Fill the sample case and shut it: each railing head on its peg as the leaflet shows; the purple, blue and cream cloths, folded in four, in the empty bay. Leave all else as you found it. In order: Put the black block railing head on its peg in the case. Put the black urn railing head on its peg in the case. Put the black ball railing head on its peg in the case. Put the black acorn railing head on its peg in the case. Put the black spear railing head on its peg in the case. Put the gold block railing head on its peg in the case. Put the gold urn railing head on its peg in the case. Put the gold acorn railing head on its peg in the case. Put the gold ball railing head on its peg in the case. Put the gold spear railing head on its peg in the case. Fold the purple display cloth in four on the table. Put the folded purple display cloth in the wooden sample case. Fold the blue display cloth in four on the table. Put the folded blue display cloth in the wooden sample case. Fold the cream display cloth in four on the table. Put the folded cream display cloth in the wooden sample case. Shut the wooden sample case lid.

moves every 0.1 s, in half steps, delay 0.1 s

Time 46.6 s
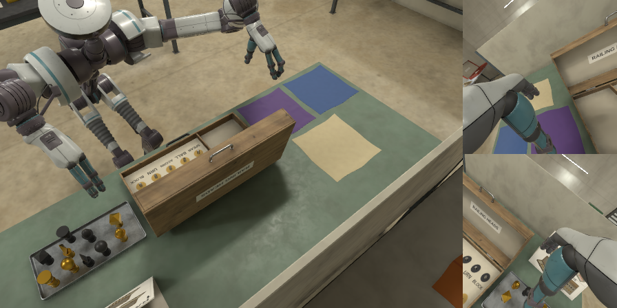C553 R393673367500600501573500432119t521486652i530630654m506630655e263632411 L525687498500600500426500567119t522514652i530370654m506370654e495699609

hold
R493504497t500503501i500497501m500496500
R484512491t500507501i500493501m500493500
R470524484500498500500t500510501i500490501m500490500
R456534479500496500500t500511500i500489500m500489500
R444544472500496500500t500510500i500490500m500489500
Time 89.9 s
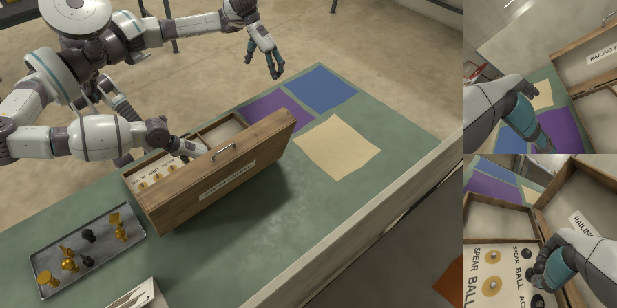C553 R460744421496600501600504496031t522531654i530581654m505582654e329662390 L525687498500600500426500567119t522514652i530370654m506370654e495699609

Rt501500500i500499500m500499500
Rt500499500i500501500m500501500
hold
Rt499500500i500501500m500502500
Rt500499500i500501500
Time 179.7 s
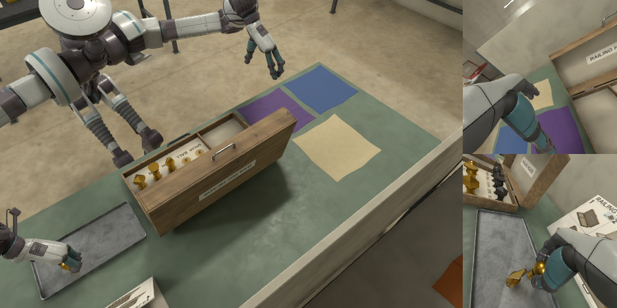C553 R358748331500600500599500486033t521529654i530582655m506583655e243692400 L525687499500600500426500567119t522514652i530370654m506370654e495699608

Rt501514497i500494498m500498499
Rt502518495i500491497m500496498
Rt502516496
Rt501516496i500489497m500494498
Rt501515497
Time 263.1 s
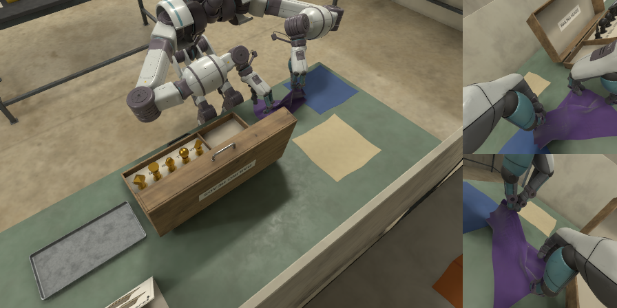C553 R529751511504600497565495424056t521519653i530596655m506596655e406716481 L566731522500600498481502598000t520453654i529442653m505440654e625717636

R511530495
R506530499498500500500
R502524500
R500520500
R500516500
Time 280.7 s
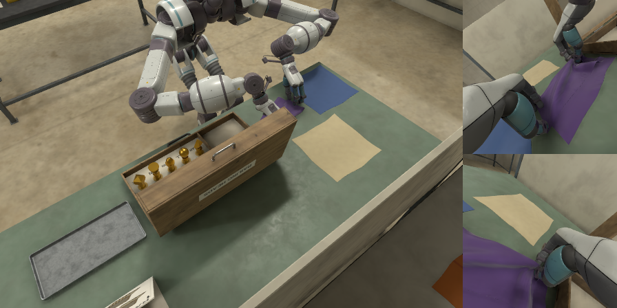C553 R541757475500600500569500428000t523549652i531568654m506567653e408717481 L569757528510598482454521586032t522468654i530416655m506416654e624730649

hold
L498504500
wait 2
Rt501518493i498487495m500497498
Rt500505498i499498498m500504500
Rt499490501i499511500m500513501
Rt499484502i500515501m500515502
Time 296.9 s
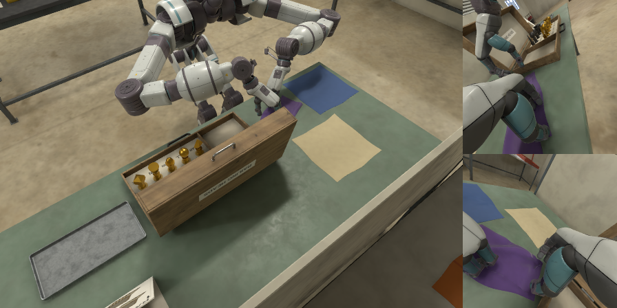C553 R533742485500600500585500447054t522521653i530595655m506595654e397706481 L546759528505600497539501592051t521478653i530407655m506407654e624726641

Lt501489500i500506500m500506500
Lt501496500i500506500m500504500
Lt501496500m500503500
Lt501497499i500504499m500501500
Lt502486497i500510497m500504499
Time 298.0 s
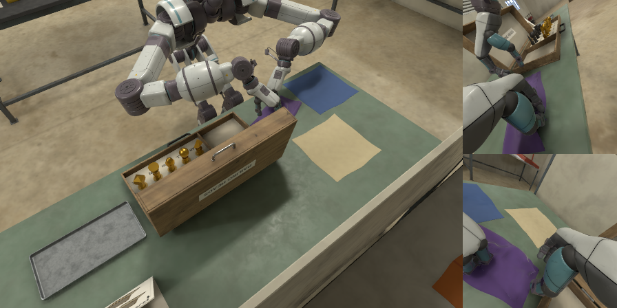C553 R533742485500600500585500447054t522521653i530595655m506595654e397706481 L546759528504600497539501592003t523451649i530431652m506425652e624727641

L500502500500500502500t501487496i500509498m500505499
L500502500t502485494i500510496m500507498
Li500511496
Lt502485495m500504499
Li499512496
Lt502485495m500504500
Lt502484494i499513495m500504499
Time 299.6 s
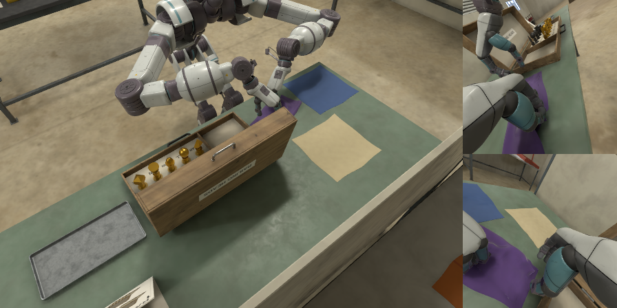C553 R533742485500600500585500447054t522521653i530595655m506595654e397706481 L546759528503600497539501592000t521447650i531437652m506432652e624727642

R484516500500512500500 L500492500
R480520501500516500500 L500488500
R475524500500518500500 L498484499502502501500
R475526500500518500500 L497482497502506501500
R479528499500516500500 L496482493502508501500
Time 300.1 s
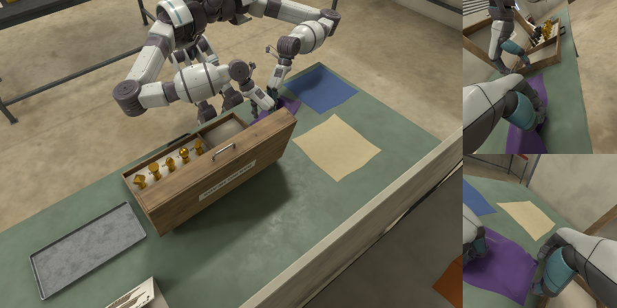C553 R528747485500600500577500436054t522521653i530595655m506595654e394708482 L545756528503600498540501591000t521447650i531436653m506433652e624726641

R485530499500512500500 L496484491503508503500
R490528500500508500500 L496486493503506503500
R494526501500504500500 L497490495503506503500
R496524501 L497492497
R498522500 L499494496500502502500
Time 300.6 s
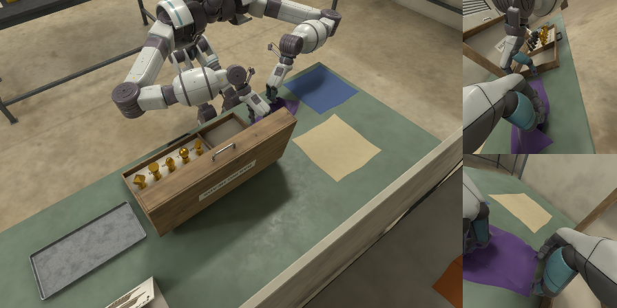C553 R525754485500600500571499429054t522521653i530595655m506595654e391712483 L544752527500600500546500589000t521447650i531436653m506433652e624724638

R500520500 L500496498500502500500
R500518500e500500500
R500514500
R500512500
R500510500 L500500500
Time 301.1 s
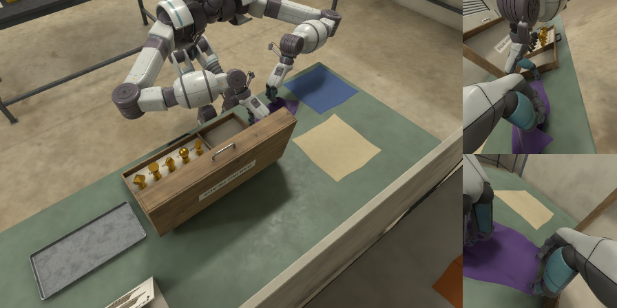C553 R524759485500600500571499429054t522521653i530595655m506595654e391713484 L544752526500600500547500588000t521447650i531436653m506433652e624724637

R500510500
hold
hold
Rt500500501
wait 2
L501502498
hold
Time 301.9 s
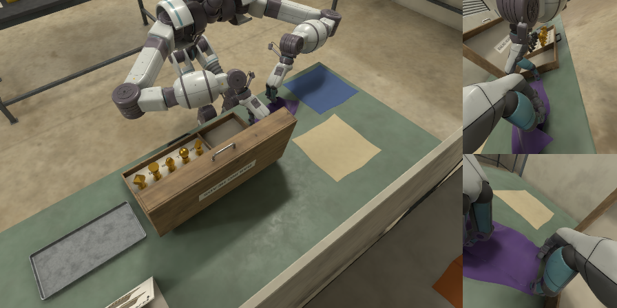C553 R525759485500600500571500429054t521521654i530595655m506595654e391713484 L544752526500600500547500588000t521447650i531436653m506433652e624724637

hold
Rt500501500
Rt500504500i500496500m500496500
Rt500508500i500493500m500493500
Rt500511500i500490500m500490500
R500510498t500513500i500489500m500489500
Rt501502499i500499500m499500500
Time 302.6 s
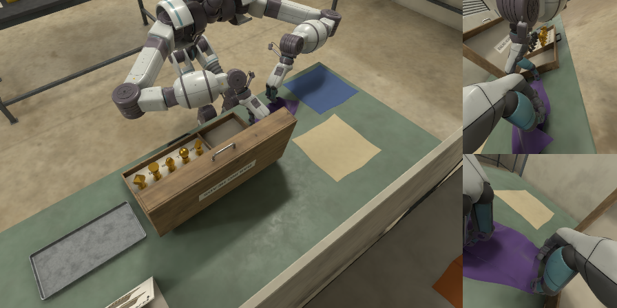C553 R524759485500600500571500429044t521524654i530589655m506589654e391713484 L544752526500600500547500588000t521447650i531436653m506433652e624724637

Rt501513497i500493498m500497499
Rt502523494i500487497m500493498
Rt503529493i500483496m501490498
Rt502520494
Rt501511497i500492498m500494499
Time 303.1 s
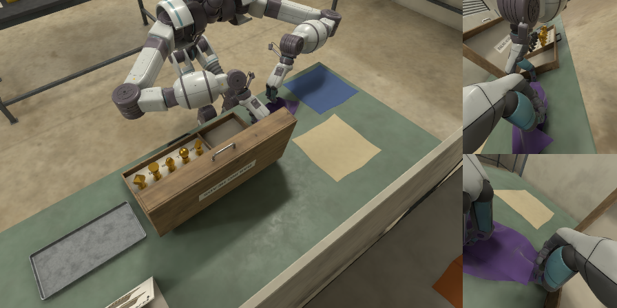C553 R525760485500600500571500429008t523547649i530573652m506578653e391714484 L544752526500600500547500588000t521447650i531436653m506433652e624724637

Rt500503500i500496500m500497500
Rt500499501i500499500m500499500
Rt499497502i500500501m500500501
Rt499495502i500501501
Rt499494502i500502501m500501501
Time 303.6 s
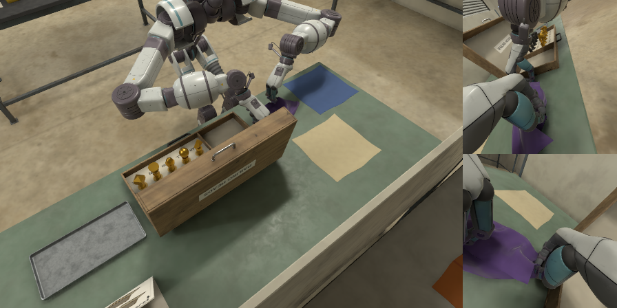C553 R525760485501600499571499429001t523550649i530570652m506574652e391714484 L544752526500600500547500588000t521447650i531436653m506433652e624724637

Rt499495502i500503502m500500501
Rt500495502
Rt500495502i500503502m500500501
hold
hold
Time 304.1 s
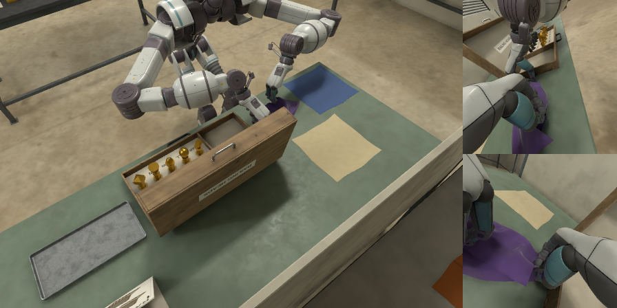C553 R525759485501600499571499429008t522545652i530571654m506574654e391714484 L544752526500600500547500588000t521447650i531436653m506433652e624724637

hold
Rt500499500i500501500m500499499
Rt501507498i500496499m500496499
R500506500t502516495i500490497m500493498
Rt502521492i500487495m500492497
hold
Rt502517494i499488496m500496499
hold
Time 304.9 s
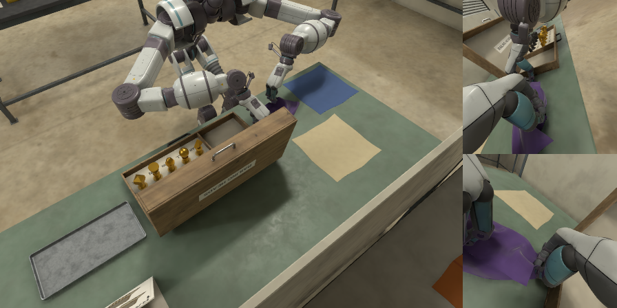C553 R525760485501600499571499429000t521552650i530568653m506566651e391714484 L544752526500600500547500588000t521447650i531436653m506433652e624724637

Ri499488495
Rt504516494i499486494m500497499
hold
Ri500486495
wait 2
Rt504516494i499485494
hold
L502498500
R500500502m500497499 L501492498
R500492502t504517493 L503482495500502500500e504484499
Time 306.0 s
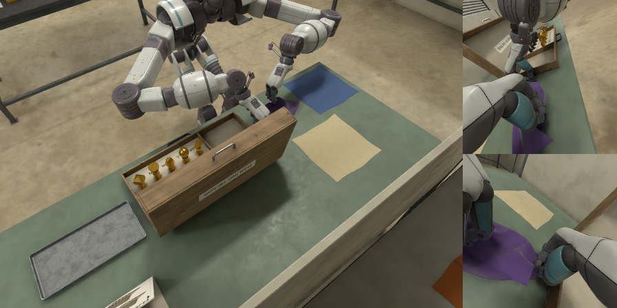C553 R525759485501600499571499429000t520554650i530568654m506564651e391714484 L544752526500600500547500588000t521447650i531436653m506433652e624724637

R503482503500502502500 L505472495500504500500
R505472505m501497499 L508462492500504500500
R506464507 L510454489500506500500
R508456506 L512448489500506500500
R508454506500502500500 L513446487500506500500
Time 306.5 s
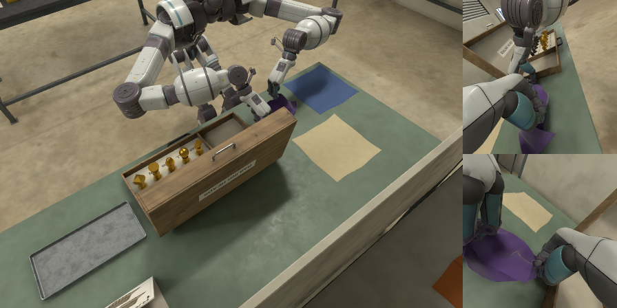C553 R525754486500600500570500429000t520554650i530568654m506564652e393711483 L546743524500600500550500587000t521447650i531436653m506433652e624719635

R509454504 L516446482500508500500
R510454498500502500500e517474494 L520452479502508500500
R513454493500502500500 L525454476500508500500
R514454491500502500500 L527456473500508500500e497476480
R518456488500502500500 L527458473500508500500e497476480
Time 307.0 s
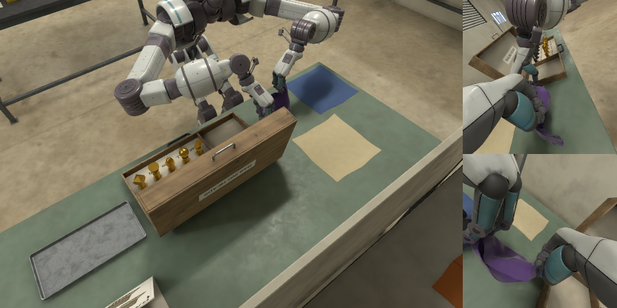C553 R528741486500600500569500428000t520554650i530568654m506564652e397706481 L551729520500600500556500583000t521447650i531436653m506433652e624714630

R517456484500502500500 L528456471500508500500
R516460482500502500500 L528458471500508500500
R516458482500502500500 L526456471500506500500
R517458484500502500500 L527458473500506500500
R517458484500504500500 L529458473500508498500
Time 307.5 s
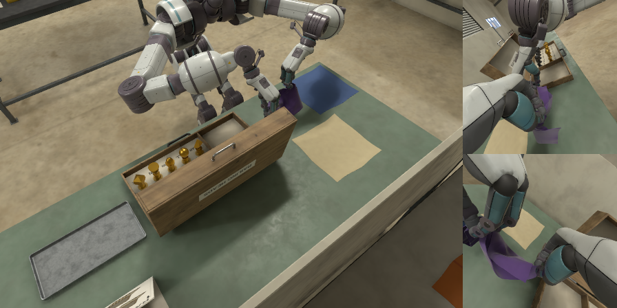C553 R532730482500600500568500427000t520554650i530568654m506564652e403701480 L558718512500600500562500578000t521447650i531436653m506433652e623708623

R516458482e522474497 L529458473500508498500
R516458482 L528458471500508500500
R516458482498502500500 L529458473500508500500
R519460483 L526458471500508498500
R519460483500502498500 L527458473500508498500e490468474
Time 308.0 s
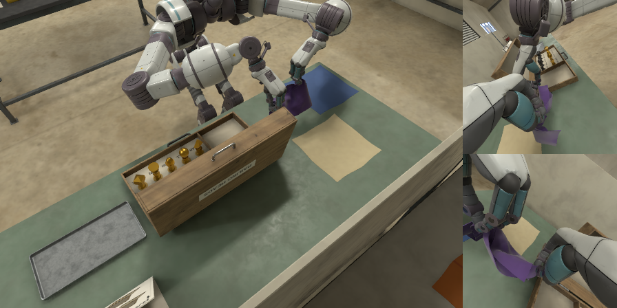C553 R537718478500600500566500425000t520554650i530568654m506564652e409695479 L566706505500600500568500573000t521447650i531436653m506433652e620703615

R517460484500504498500 L527458473500508500500
R513460485 L527458473500506500500
R511468487 L523464476500506500500
R510476489e515480501 L520472481500506498500
R509482494500502500500 L513480485
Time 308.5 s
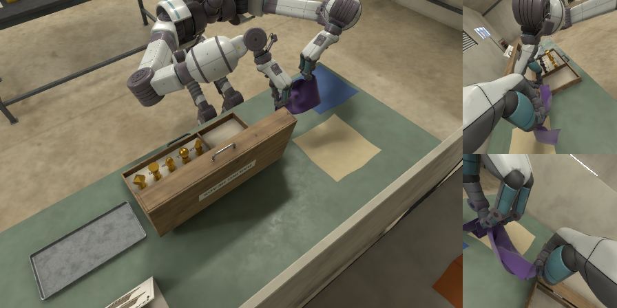C553 R541708473500600500565500424000t520554650i530568654m506564652e415691479 L573695498499600500573500569000t521447650i531436653m506433652e617696608

R505486497 L508484490
R501494498 L505492497500500500500
L502498500
hold
hold
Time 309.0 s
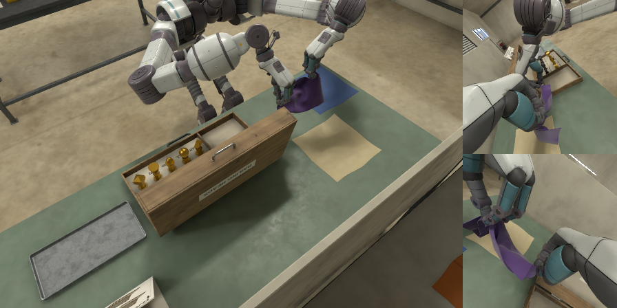C553 R542705472500600500564500423000t520554650i530568654m506564652e416689479 L576692496500600500574500567000t521447650i531436653m506433652e616693605

hold
hold
Lm500493500
hold
hold
Li498512495m500492500
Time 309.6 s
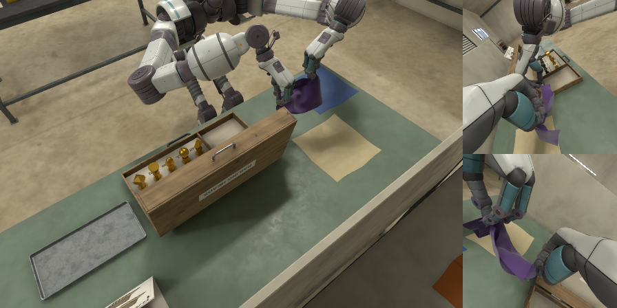C553 R542705472500600500564500423000t520554650i530568654m506564652e416689479 L575692496500600500574500567000t520446650i531436653m506428652e616694605

Lm500492501
Lm500491501
Lt505485494m500490501
Lm500490501
Lm500490501
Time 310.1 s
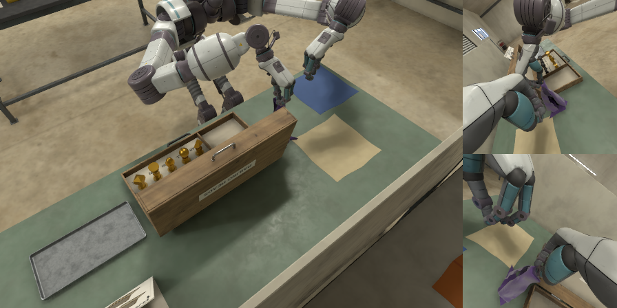C553 R542705472500600500564500423000t520554650i530568654m506564652e416689479 L575692496500600500574500567000t519445650i530435653m506416653e616694605

Lm500491501
hold
Lm500497500
hold
hold
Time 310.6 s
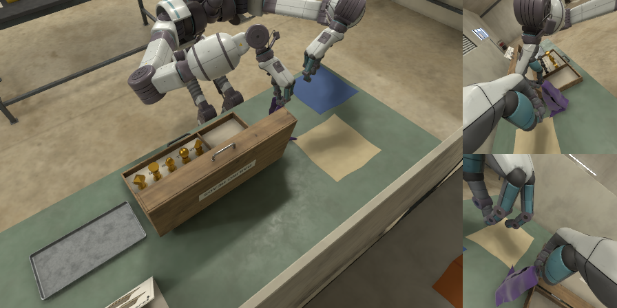C553 R542705472500600500564500423000t520554650i530568654m506564652e416689479 L575692496500600500574500567005t519445650i530435653m506404655e616694605

hold
hold
hold
hold
hold
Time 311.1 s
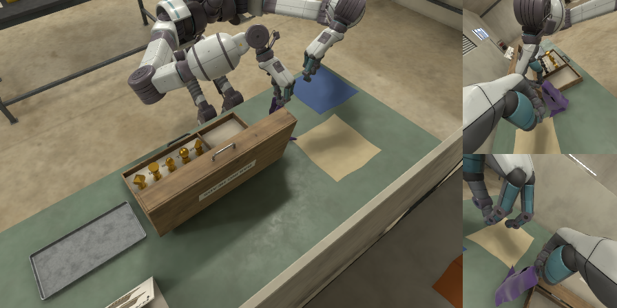C553 R542705472500600500564500423000t520554650i530568654m506564652e416689479 L575692496500600500574500567005t519445650i530435653m506404654e616694605

hold
hold
hold
hold
hold
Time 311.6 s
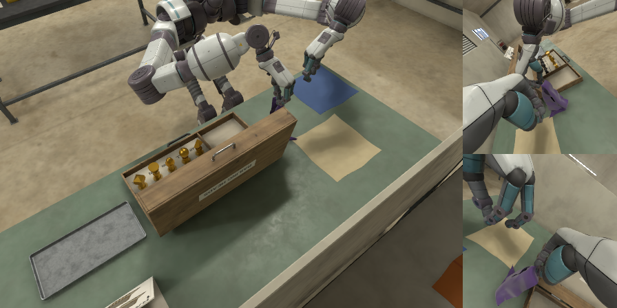C553 R542705472500600500564500423000t520554650i530568654m506564652e416689479 L575692496500600500574500567005t519445650i530435653m506404654e616694605

hold
hold
R500496500 L503500505500496500500t503519503i500489501m500515500
R500490502 L508500515500492500500t502522503i501480502m500512500
R501482504 L514500524500484500500t502523503i501483502m500506500
R501476506 L517502531500478500500t500519501i500481501m500495500
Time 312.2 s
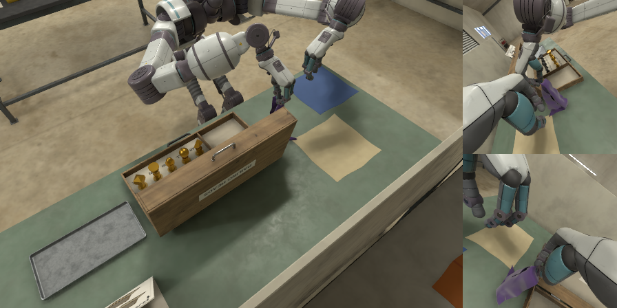C553 R542704473500600500564500423000t520554650i530568654m506564652e417689479 L576692498500600500571500570022t521461652i530423654m506415655e617694607

R499470506 L521502538500474500500t500514500i500487500m500492500
R499468506 L525502546500470500500t500509500e528500567
R500462508 L527502547498468500500i500496500e526496570
R500458508 L525502547500468502500
R500454508 L524504544501468504500t501500500
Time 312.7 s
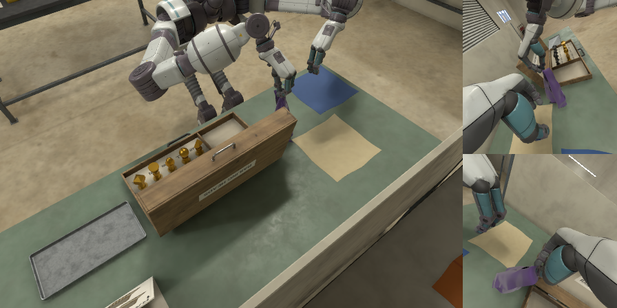C553 R542695474500600500564500423000t520554650i530568654m506564652e418685479 L583693509500600500550500587050t521478653i530407655m506407655e623694622

R500458508 L522508542501468504500
R502458508e509468504 L517512537500470508500
R500456508e509470504 L512514534499472515500
R499456513e511478504 L507516531500472516500
R498460517e509478504 L504518528500474518500
